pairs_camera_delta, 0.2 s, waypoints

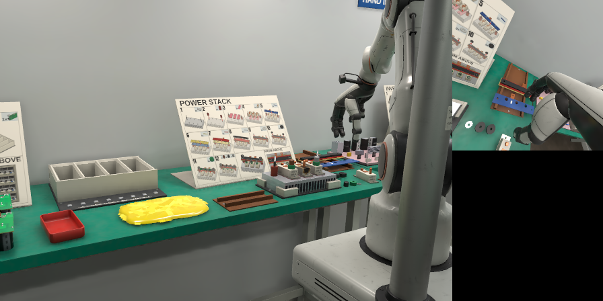R 432 -58 1438, 4 98 21, -24 -19 95, 85, tips 21 13 177, 33 120 178, 9 119 178, -14 57 94, -30 56 85. Base. Camera 398, 2 -97 -22

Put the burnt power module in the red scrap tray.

position x=-24 y=+9 z=-39 rotation rx=-0.4 ry=-3.2 rz=+0.3 grip=-3 thumb thumb_x=+0 thumb_y=+3 thumb_z=+0 index index_x=+0 index_y=-3 index_z=+0 middle middle_x=+0 middle_y=+0 middle_z=+0 ring ring_x=+0 ring_y=+0 ring_z=-1 little little_x=+0 little_y=+0 little_z=-1 | base forward=+0 left=+0 turn_left=+0.0
